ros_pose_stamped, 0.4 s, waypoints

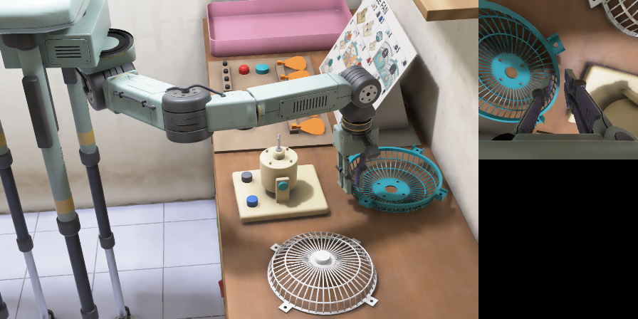R 778 -170 62, 0 0 -100, -92 -38 0, 22. Base. Camera 578 -1473 1084, -3 81 -59, 100 2 -3
pose: {position: {x: 0.7775, y: -0.1697, z: 0.0618}, orientation: {x: 0.831, y: -0.556, z: 0.000, w: 0.003}}
gripper: {position: 0.0221}
base: {forward: 0.0000, left: 0.0000, turn_left: 0.000}

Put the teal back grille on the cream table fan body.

pose: {position: {x: 0.7776, y: -0.1697, z: 0.0560}, orientation: {x: 0.829, y: -0.559, z: 0.000, w: 0.002}}
base: {forward: -0.0002, left: 0.0003, turn_left: 0.000}
